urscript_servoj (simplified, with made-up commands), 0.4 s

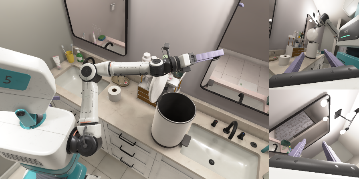R joints 125 -15 82 97 -41 -20 50, 425 -705 682, 38 -91 15, -66 -15 74, 74. L joints 41 83 -77 122 12 52 -115, 320 120 254, 11 -98 16, -94 -5 34, 88. Torso joints 392. Camera -239 -463 1104, 67 10 -73, 19 -98 4
right: servoj([2.1763, -0.2654, 1.4340, 1.6907, -0.7194, -0.3529, 0.8792])
right: rq_move(107)
left: servoj([0.7090, 1.4411, -1.3510, 2.1239, 0.2115, 0.9104, -2.0075])
left: rq_move(80)
set_torso([0.392])

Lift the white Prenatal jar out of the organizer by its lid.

right: servoj([2.0164, -0.2331, 1.2045, 1.7519, -0.6585, -0.7037, 0.5415])
left: servoj([0.5854, 1.1991, -1.3881, 1.9694, 0.3073, 0.9669, -2.2564])
left: rq_move(100)
